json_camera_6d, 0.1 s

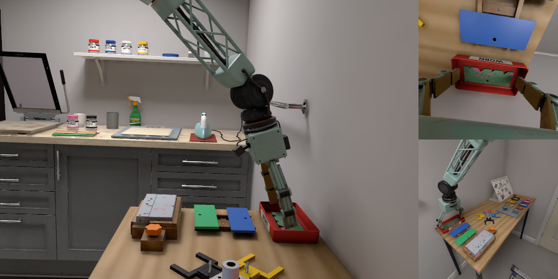R 200 199 916, 27 95 16, -3 -16 99, 164. Base. Camera 368, 4 -99 -15
{"arm": {"position": [0.200, 0.199, 0.916], "rotation": [-0.962, 0.273, 0.015, -0.028, -0.156, 0.987], "gripper": 0.164}, "base": [0.000, 0.000, 0.000]}

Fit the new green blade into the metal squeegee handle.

{"arm": {"position": [0.195, 0.177, 0.913], "rotation": [-0.971, 0.240, 0.010, -0.028, -0.154, 0.988], "gripper": 0.164}, "base": [0.000, 0.000, 0.000]}
